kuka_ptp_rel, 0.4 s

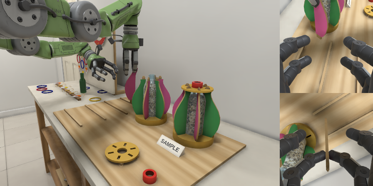R joints -17 15 60 38 128 142 91, 580 -28 952, 4 7 -100, 62 78 8, 59, tips 18 -37 146, 18 38 147, -18 9 143, -18 -7 142. L joints 14 7 53 33 105 -127 41, 565 96 916, 3 -87 -50, -100 -3 0, 49, tips 18 33 146, 18 -32 146, -18 -32 146, -18 32 146. Torso joints 698. Base. Camera 35 -583 1066, 71 65 -27, 67 -74 1

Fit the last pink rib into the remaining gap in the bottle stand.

R: PTP_REL {A1 2.10, A2 0.84, A3 -4.55, A4 5.88, A5 -7.20, A6 5.10, A7 26.22}
R: GRIP(59.3)
L: GRIP(49.5)
